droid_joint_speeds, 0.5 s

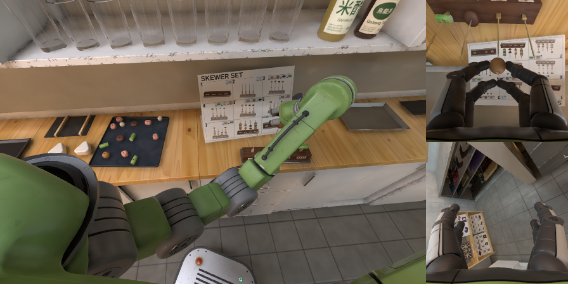R joints 47 -24 68 74 88 125 -8, 215 -616 100, -44 -61 -66, -1 74 -67, 126, tips 18 -74 147, 18 74 147, -18 74 147, -18 -74 147. L joints -39 37 21 82 77 158 59, 596 -56 221, 54 21 -82, -36 93 0, 24, tips 18 20 147, 18 -19 146, -18 -7 143, -18 7 143. Torso joints 669. Base. Head 19 52. Camera 103 23 659, 58 21 -79, 33 -94 0

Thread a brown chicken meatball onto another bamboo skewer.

[0.00, 0.00, 0.00, 0.00, 0.00, 0.00, 0.00, 0.00, 0.000, 0.000, 0.000, 0.000, 0.000, 0.000, 0.000, 0.000, 0.000, 0.000, 0.000, 0.000, 0.00, -0.01, -0.06, 0.04, 0.06, -0.06, 0.07, 0.93, 0.000, 0.000, 0.000, 0.000, 0.000, 0.000, 0.000, 0.000, 0.000, 0.000, 0.000, 0.000, 0.000, 0.000, 0.000, 0.000, 0.00, 0.00]
